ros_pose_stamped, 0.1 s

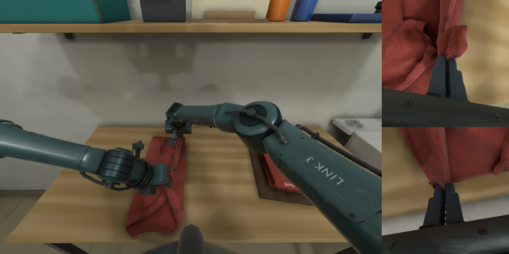R 650 53 851, 45 0 -89, 0 100 1, 4. L 376 81 886, 34 -35 -87, -7 -93 35, 3. Base. Head 0 38. Camera 116 0 1319, 79 0 -61, 0 -100 0
right_pose: {position: {x: 0.6500, y: 0.0534, z: 0.8515}, orientation: {x: 0.003, y: 0.973, z: 0.002, w: 0.231}}
right_gripper: {position: 0.0036}
left_pose: {position: {x: 0.3758, y: 0.0808, z: 0.8856}, orientation: {x: 0.968, y: -0.002, z: 0.176, w: 0.182}}
left_gripper: {position: 0.0030}
base: {forward: 0.0000, left: 0.0000, turn_left: 0.000}
head: {pan: 0.002, tilt: 0.662}

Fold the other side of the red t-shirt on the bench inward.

right_pose: {position: {x: 0.6498, y: 0.0624, z: 0.8454}, orientation: {x: 0.003, y: 0.971, z: 0.002, w: 0.240}}
right_gripper: {position: 0.0062}
left_pose: {position: {x: 0.3750, y: 0.0962, z: 0.8745}, orientation: {x: 0.965, y: 0.018, z: 0.165, w: 0.205}}
left_gripper: {position: 0.0000}
